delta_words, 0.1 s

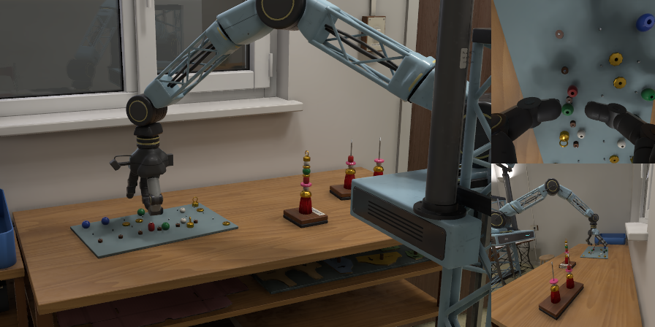R -256 563 1604, -1 100 -1, -36 0 93, 28, tips 0 -26 158, 30 124 157, 0 25 160, -30 124 157. Base. Camera 629, 0 26 97, 100 0 0

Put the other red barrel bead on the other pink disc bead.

R down 17 open 1t500500500i500500500m500500500r500500501 B500500500
